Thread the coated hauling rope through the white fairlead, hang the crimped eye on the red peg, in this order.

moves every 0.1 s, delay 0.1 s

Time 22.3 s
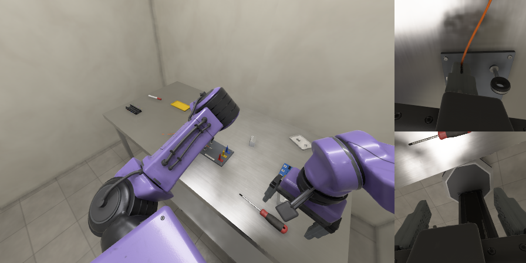C543 R556599282500600500565500424094e575514206 L506651393507599491580500560002e513552327

L500500500500500500500
hold
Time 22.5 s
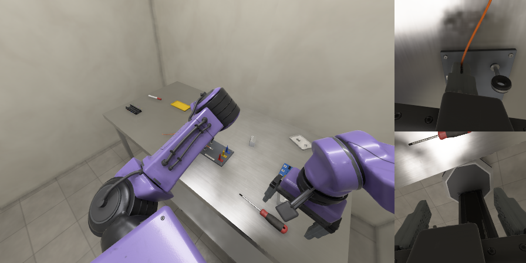C543 R556599282500600500565500424094e575514206 L507651393507599491580500560002e513552327

hold
L500499500500500500524
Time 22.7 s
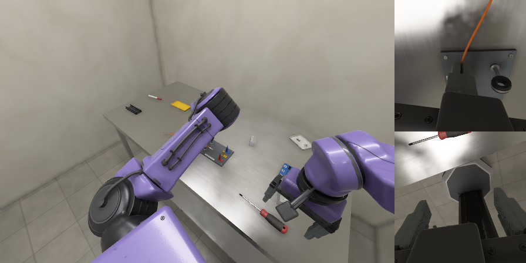C543 R556599282500600500565500424094e575514206 L507651393507599491580500560002e513552327

hold
hold
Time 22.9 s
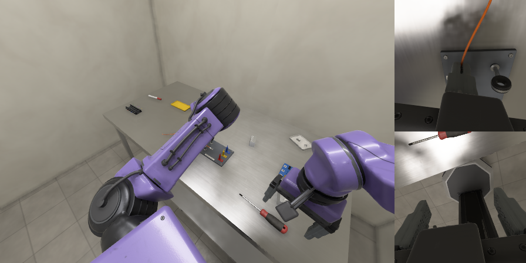C543 R556599282500600500565500424094e575514206 L507651393507599491580500560022e513552327

hold
L500498500
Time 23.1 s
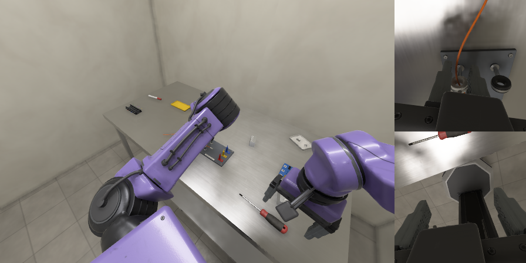C543 R556599282500600500565500424094e575514206 L507651393507599491580500560026e513552327

L500493500e503499496
L500486499501499501500
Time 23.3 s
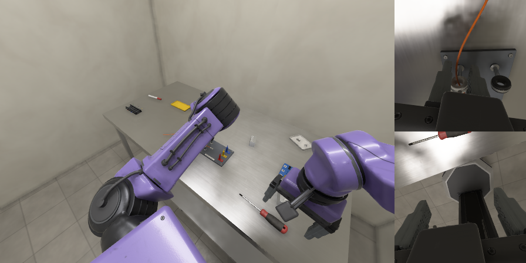C543 R556599282500600500565500424094e575514206 L507651393507599491580500560026e513552327

L502480497501498501500
L508480492502494502500
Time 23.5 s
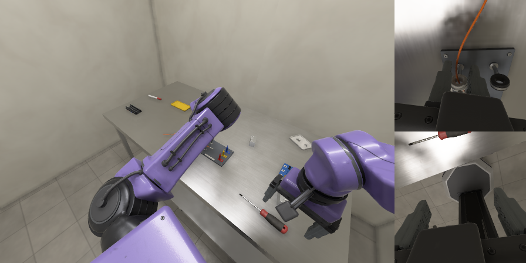C543 R556599282500600500565500424094e575514206 L507649393507599491580500560026e514552326

L515486486503490503500
L520494481505487504500
